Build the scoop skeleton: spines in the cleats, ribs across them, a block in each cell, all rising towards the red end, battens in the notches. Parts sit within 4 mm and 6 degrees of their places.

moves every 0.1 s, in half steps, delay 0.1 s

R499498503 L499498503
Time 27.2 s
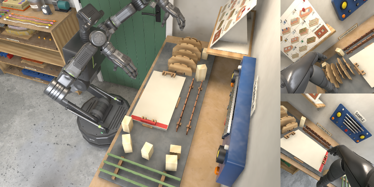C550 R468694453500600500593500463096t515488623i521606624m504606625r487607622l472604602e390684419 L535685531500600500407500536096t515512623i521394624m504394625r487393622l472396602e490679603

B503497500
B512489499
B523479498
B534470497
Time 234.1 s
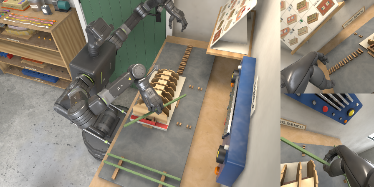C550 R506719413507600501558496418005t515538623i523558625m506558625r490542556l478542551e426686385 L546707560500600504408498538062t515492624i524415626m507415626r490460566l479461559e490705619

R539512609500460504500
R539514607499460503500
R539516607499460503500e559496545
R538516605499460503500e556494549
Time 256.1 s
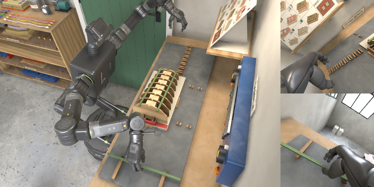C550 R483750353516598493462500408022t515528625i524566626m507565626r490540566l478539560e406702374 L546707560500600504408498538062t515492624i524415626m507415626r490460566l479461559e489705619

R498528501t501509498i499495499m500495498r500500499l500500499
R498518501t500502499i500498499m500498499r500500501l501500500
R498506501t500505499i500497500m500497500r500500499l501500499
Rt500508498i499495499m499496499r500500497l501500497
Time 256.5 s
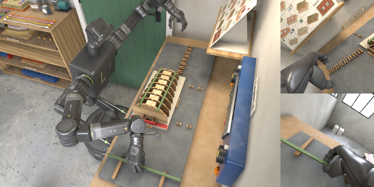C550 R483755353516598493462500408011t515535623i524561625m507560624r490540566l479539559e406705373 L546707560500600504408498538062t515492624i524415626m507415626r490460566l479461559e490705619

Rt500498501i500500501m500499501r500500501l500500501
Rm500501500r500500502
Rt500502499i500499499m500498499r500500501l500500501
Rt501510497i499494498m500494498r500500497l500500498
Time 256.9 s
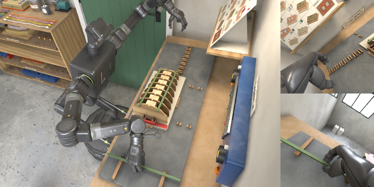C550 R483755353516598493462500408011t515534624i524560626m506560625r490540566l479539560e406705373 L546707560500600504408498538062t515492624i524415626m507415626r490460566l479461559e489705619

Rt501513496i499493498m500493498l501500497
Rr500500497
Rr500500497l501501497
Rr500500497
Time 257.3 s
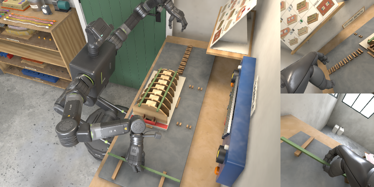C550 R483755353516598493462500408006t516537623i523558625m507557625r490540562l479539557e406705373 L546707560500600504408498538062t515492624i524415626m507415626r490460566l479461559e489705619

R499494503t501511496i499494498m499494497r500500497l500500498
R499474509500498500500r500500497l500500498
R504452520500492500500
R510438548499480503500
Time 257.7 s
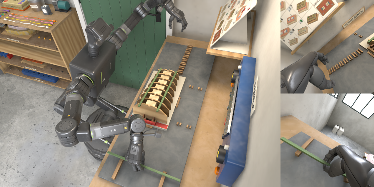C550 R483752354516598493463500407005t515537623i523558625m506557624r491540559l479540553e406704373 L546707560500600504408498538062t515492624i524415626m507415626r490460566l479461559e490705619

R518436577497468503500r499501498l500501498e508468510
R521438595497460503500e513466512
R523438601497458503500e514462514
R523440601498458505500r500502499l500501499
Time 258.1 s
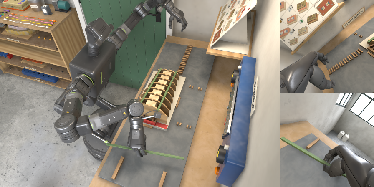C550 R487740369516599495484497401005t515537623i523558625m506557624r490541557l479541552e407699375 L546706560500600504408498538062t515492624i524415626m507415626r490460566l479461559e489705619

R525438600500458504500
R523440601500456504500
R523440601499456503500e527460524
R523442601497458503500e530456527
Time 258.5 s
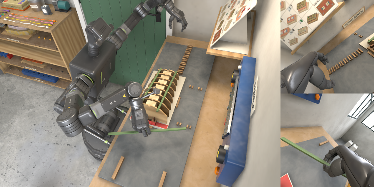C550 R492729389514599498513496401005t515537623i523558625m506557624r490542556l478542551e412692378 L546707560500600504408498538062t515492624i524415626m507415626r490460566l479461559e489705619

R523442601497458503500e533458530
R523452601498458505500e535464529
R524464598500458504500e535470529
R525474600500458504500e538472530
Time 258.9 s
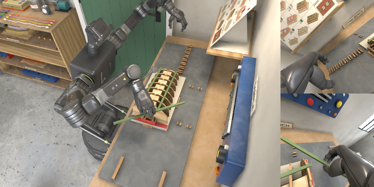C550 R498719409511599499541495409005t515537623i523558625m506557624r490542556l478542551e418684384 L546707560500600504408498538062t515492624i524415626m507415626r490460566l479461559e490705619

R523480601499456503500e541476531
R522484599499458503500e541480531
R522486599499458503500e541482533
R522488599497458503500e545484536
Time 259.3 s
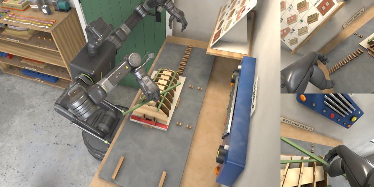C550 R503715428508600501565495424005t516537623i523558625m506557624r490542556l478542551e426679390 L546707560500600504408498538062t515492624i524415626m507415626r490460566l479461559e489705619

R523488601497458503500e545484538
R523494601500458504500e548490539
R522506597500458504500e547496537
R520536587499462503500e548510528
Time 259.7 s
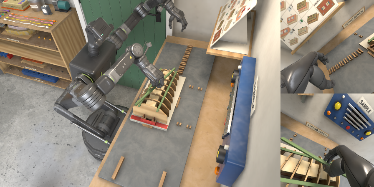C550 R508714449505600501584497446005t516537623i523558625m506557624r490542556l478542551e435675397 L546707560500600504408498538062t515492624i524415626m507415626r490460566l479461559e489705619

R516564573498468501500e548520522
R510572546501480502500e537524511
R502558521500490500500
R498530505t500511497r500501500
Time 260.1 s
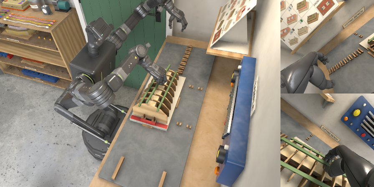C550 R512726461503600500593498463005t516537623i523558625m506557624r490542556l478542551e444678402 L547707560500600504408498538062t515492624i524415626m507415626r490460566l479461559e489705619

R496510501
hold
hold
hold
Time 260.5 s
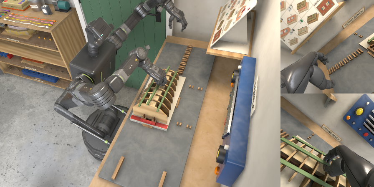C550 R512728462503600500593497463005t515537624i523558625m506557624r490543556l478542551e446680402 L546707560500600504408498538062t515492624i524415626m507415626r490460566l479461559e489705619

hold
R497498497
R496498495
hold
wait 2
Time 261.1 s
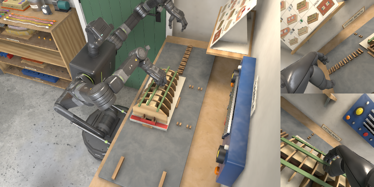C550 R511728461503600500593497463005t515537624i523558625m506557624r490543556l478542551e445680402 L546707560500600504408498538062t515492624i524415626m507415626r490460566l479461559e489705619

hold
R499496498503500501500
R500496500505498502500
R499500498
R497506499
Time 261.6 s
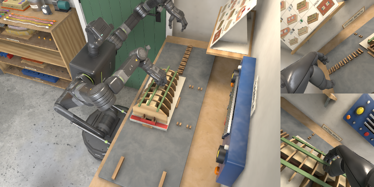C550 R512728461502600502593499464005t515537624i523558625m506557624r490543556l478542551e445680401 L546707560500600504408498538062t515492624i524415626m507415626r490460566l479461559e489705619

R497508497501500502500
R497508499
R497508497
R497510497
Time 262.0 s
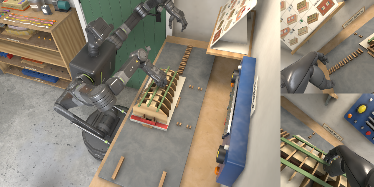C550 R512730461501600503593500464005t515537624i523558625m506557624r490543556l478542551e446681401 L546707560500600504408498538062t515492624i524415626m507415626r490460566l479461559e489705619

R497510497
R497510497
hold
hold
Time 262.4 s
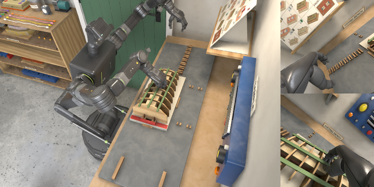C550 R511732461501600503593500464005t515537624i523558625m506557624r490543556l478542551e446682400 L546707560500600504408498538062t515492624i524415626m507415626r490460566l479461559e489705619

hold
Rt500506498i500497499m500497499
R497496499t500499500i500499500m500499500
Ri500501500m500501500
R497494499t500499500i500502500m500502500
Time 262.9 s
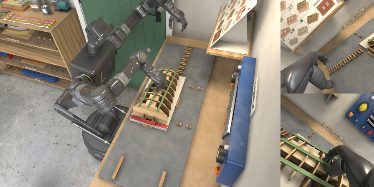C550 R511732461501600503593500464007t515535624i524558625m506558625r490543556l478542551e446683400 L546707560500600504408498538062t515492624i524415626m507415626r490460566l479461559e489705619

Rt500499500i500503500m500503500
R497490499t500498500i500503500
R497474499t500498500i500501500m500502500r500500501l500500501
R495452498t500498500i500501500m500502500r500497503l500499504
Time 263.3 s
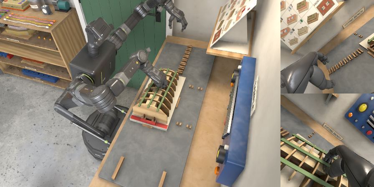C550 R511731461501600503593500464012t515534624i523561625m506560625r490543556l478542551e446682400 L546707560500600504408498538062t515492624i524415626m507415626r490460566l479461559e489705619

R487428494t500498500i500501500r500497504l501497504
R473414487r500499506l501498505e468466500
R450418477r500500505l500500503e452468487
R429428464r500499503l500500503e438476473
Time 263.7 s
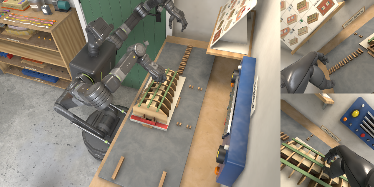C550 R508718459501600503593500464016t515531624i523562625m506562625r490540562l479539556e442678400 L547707560500600504408498538062t515492624i524415626m507415626r490460566l479461559e489705619

R416440458r500500502
R413446455r500500502l500500502
R414450457
R420454461
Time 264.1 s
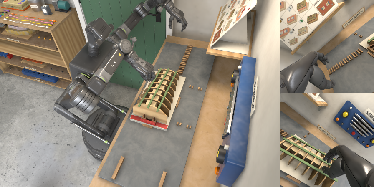C550 R493706452502600503593499464016t515531624i523562625m506562625r490540565l478539559e429675394 L546707560500600504408498538062t515492624i524415626m507415626r490460566l479461559e489705619

R437462471r500500501l501500501
R455472479
R476484488
hold
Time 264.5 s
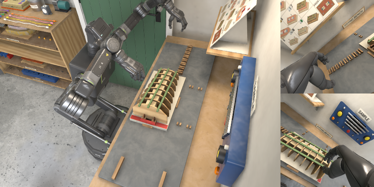C550 R481700447502600503593499464016t515531624i523562625m506562625r490540566l479539560e419675389 L546707560500600504408498538062t515492624i524415626m507415626r490460566l479461559e489705619

hold
hold
hold
hold
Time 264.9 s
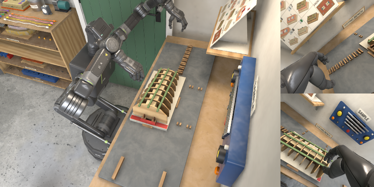C550 R481699446501600503593500464016t515531624i523562625m506562625r490540566l479539560e418675389 L547707560500600504408498538062t515492624i524415626m507415626r490460566l479461559e489705619

hold
hold
hold
hold
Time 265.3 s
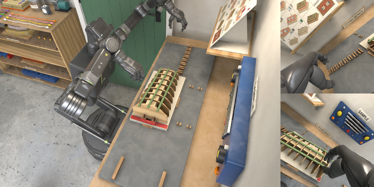C550 R481699446501600503593500464016t515531624i523562625m506562625r490540566l479539560e418675389 L546707560500600504408498538062t515492624i524415626m507415626r490460566l479461559e489705619

done
